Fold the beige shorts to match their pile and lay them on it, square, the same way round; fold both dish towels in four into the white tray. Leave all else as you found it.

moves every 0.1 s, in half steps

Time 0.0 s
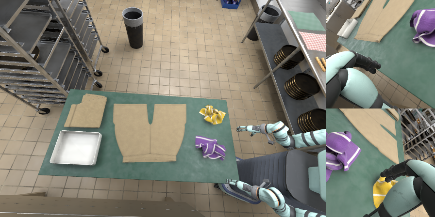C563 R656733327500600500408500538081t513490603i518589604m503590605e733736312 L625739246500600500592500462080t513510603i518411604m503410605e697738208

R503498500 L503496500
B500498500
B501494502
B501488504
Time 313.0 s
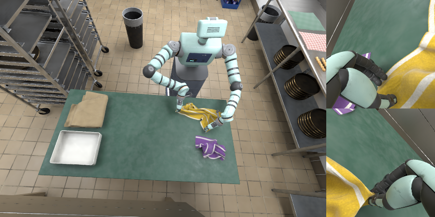C563 R548770383498600493476493403000t512532605i518543606m504542606e486701426 L608779347500600500586500550025t513480604i518442605m504442605e662733423

L496500499499500502500t500496500i500505500m500505500
L496502499498500503500t500496500i500505500m500505500
R502496501 L497502500498500503500t500496500i500506500m500505500
L496502502498500503500t500496500i500506500m500505500
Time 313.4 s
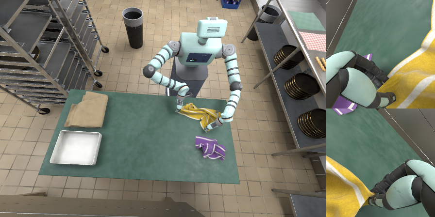C563 R548770383498600493476493403000t512532605i518543606m504542606e487701426 L608779347498600499586502550017t513477605i518447605m504447605e661733423

L494502501497500505500t500495500i500506500m500505500
L494502498497500505500t500495500i500506500m500505500
L496504499497502505500t500495500i500506500m500505500
L499502502t500495500i500506499m500505500
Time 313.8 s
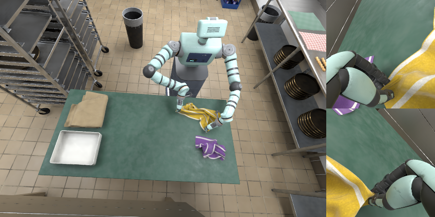C563 R548770383498600493476493403000t512532605i518543606m504542606e487701426 L606779346495600496587506550005t512471604i518454606m504454605e661734423

Lt500495500i500507499m500505500
Lt500495500i500506498m500505500
Lt500499500m500506500
L500502503t501494498i499504499m500502499
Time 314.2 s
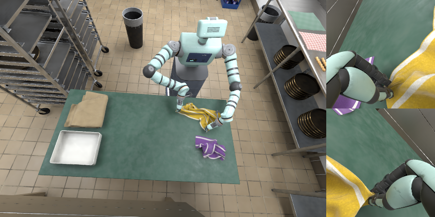C563 R548770383498600493475493403000t512532605i518543606m504542606e487701426 L606779346494600496587507550000t512470605i519457606m503458606e661734423

Lt502486495i498509496m500504497
Lt503478492i498513494m501505496
Lt503477491i498515493m501506496
hold
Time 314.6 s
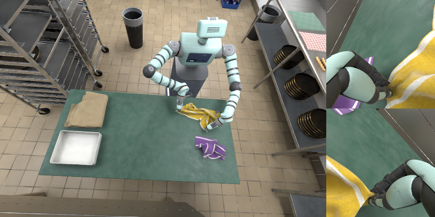C563 R548770383498600493476493403000t512532605i518543606m504542606e487701426 L606779346494600496587507549000t512468605i516456606m504458605e662735423

hold
hold
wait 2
R494490501500498500500 L500486503502496501500
R489480502500496500500 L499470504502492501500
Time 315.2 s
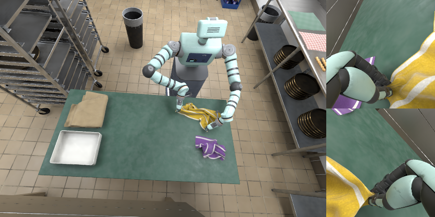C563 R547770382498600493476493403000t512532605i518543606m504542606e486700427 L606779346494600497586507551000t512468605i518457606m505458606e662734423

R488474504500496500500 L500458507500492500500
R485472504500496500500 L500454510500490500500
R485468507500494500500 L501452513500488500500
R484464508502494501500 L500450514500484500500
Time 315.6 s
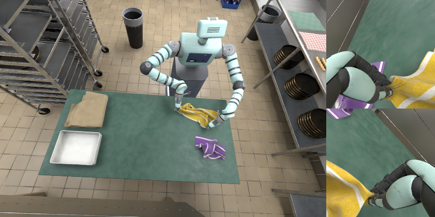C563 R544763383499600493480493402000t512532605i518543606m504542606e482697430 L606768348495600496581507559000t512468605i518457606m505458605e667731423

R481460509502494501500e479470522 L502446518502480501500
R481456509503492500500 L501444526503478500500
R482450512503492500500 L501442533501478498500
R479448512503494500500 L502442538501476498500
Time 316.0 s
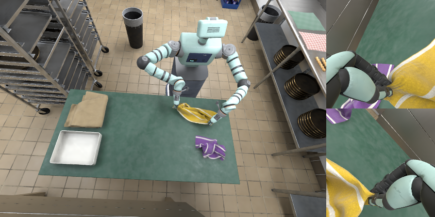C563 R539753385499600495486495401000t512532605i518543606m504542606e476690436 L606756353496600496570506572000t512468605i518457606m505458605e674725424

R479446512503492500500 L504440542503474500500
R479444512502492501500 L505438545503474500500
R479442512500492500500 L505440548503474500500
R480442515503492500500 L504440550503474500500
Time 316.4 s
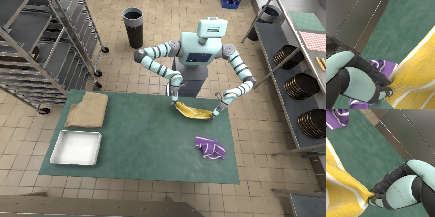C563 R534741387500600496492496400000t512532605i518543606m504542606e471685445 L607743363498600496554504584000t512468605i518457606m505458605e680717425

R480442515503494500500 L504440547503476500500
R481444513502494501500 L505438545503476500500
R481446513502494501500 L504440547503476500500
R482446514503494500500 L502444546503476500500
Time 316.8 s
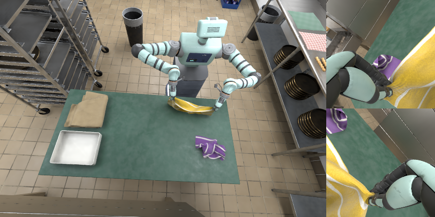C563 R530730390500600497497497400000t512532605i518543606m504542606e467680453 L608731373498600497537503593000t512468605i518457606m505458605e684707426

R484448516503494500500 L503444544503478500500
R484450516500494500500 L503446544503480500500
R485452514502496501500 L503450544503480500500
R487452515502496501500 L503452544503480500500
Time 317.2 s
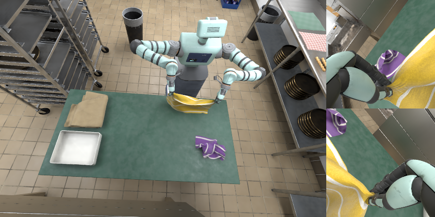C563 R526719393500600499501499400000t512532605i518543606m504542606e464678459 L608720382499600498522502598000t512468605i518457606m505458605e684695427

R490456515502496501500 L503456541503482500500
R490460515503496500500 L503458537503482500500
R491464513501496498500 L504462535501484498500
R492466511500496500500 L503466534501486498500
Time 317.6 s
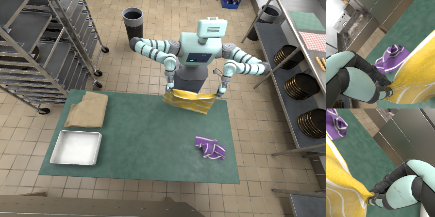C563 R524711396500600499504499400000t512532605i518543606m504542606e463677464 L609712390500600499509501600000t513468605i518457606m505458605e683684430

R494468513 L502468531502488501500
R496472509502498501500 L501474526502490501500
R498484506 L501484516501494498500
hold
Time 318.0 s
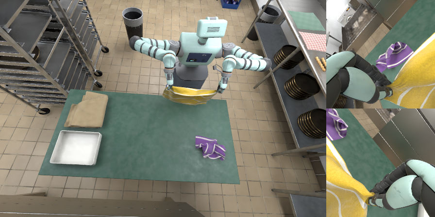C563 R523707397500600500505500400000t512532605i518543606m504542606e463676465 L609707395500600500503500600000t513468605i518457606m505458605e683677432

hold
hold
hold
R503496502 L502496504
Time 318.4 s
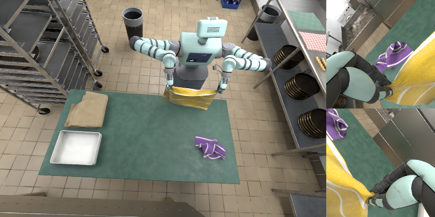C563 R523707397500600500505500400000t512532605i518543606m504542606e463676465 L609707394500600500503500600000t513468605i518457606m505458605e682677432

R505496503
hold
hold
hold
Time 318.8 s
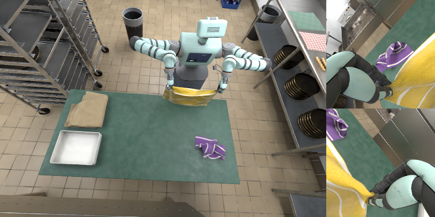C563 R523707397500600500505500400000t512532605i518543606m504542606e463676465 L609707394500600500503500600000t513468605i518457606m505458605e683677432

hold
hold
hold
hold
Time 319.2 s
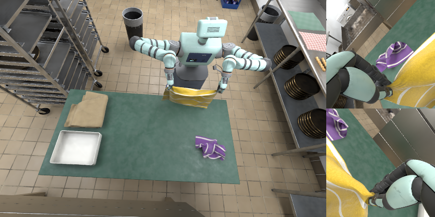C563 R523707397500600500505500400000t512532605i518543606m504542606e463676465 L609707394500600500503500600000t513468605i518457606m505458605e683677432

hold
hold
hold
hold
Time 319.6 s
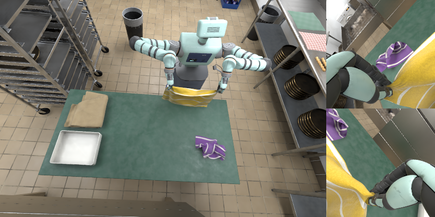C563 R523707397500600500505500400000t512532605i518543606m504542606e463676465 L609707394500600500503500600000t513468605i518457606m505458605e683677432

hold
hold
hold
hold
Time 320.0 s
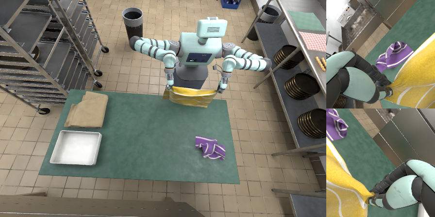C563 R523707397500600500505500400000t512532605i518543606m504542606e463676465 L609707394500600500503500600000t513468605i518457606m505458605e683677432

hold
hold
hold
hold
